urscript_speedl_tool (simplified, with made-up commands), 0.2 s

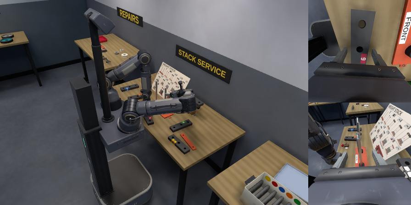R 132 925 1432, -50 42 76, 83 0 55, 76. L -61 1147 1413, 0 100 0, 93 0 36, 76. Base. Camera 1897, 0 58 81, 100 0 0

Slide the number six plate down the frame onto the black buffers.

right: speedl(in_tool([0.000, 0.000, 0.000, 0.00, 0.00, 0.00]), a=5)
right: rq_move(79)
left: speedl(in_tool([0.001, -0.002, 0.055, 0.01, -0.02, -0.02]), a=5)
left: rq_move(79)
set_base([0.000, 0.000, 0.00])
